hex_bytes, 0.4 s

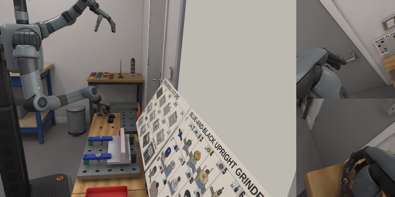R -282 593 1331, 1 100 -1, 71 0 70, 9, tips 17 28 107, 25 62 109, 6 44 72, -13 40 63. L -281 28 1434, 0 100 0, -91 0 -42, 96, tips 17 13 122, 29 -106 123, 6 -107 125, -18 -107 121. Base. Camera 1412, 1 32 95, 100 -4 0

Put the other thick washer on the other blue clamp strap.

804802798800800800FFF7F47FC8008008008008008017DD7FF8007DE800800800800800800000800800800800800800800800800800800800800800800
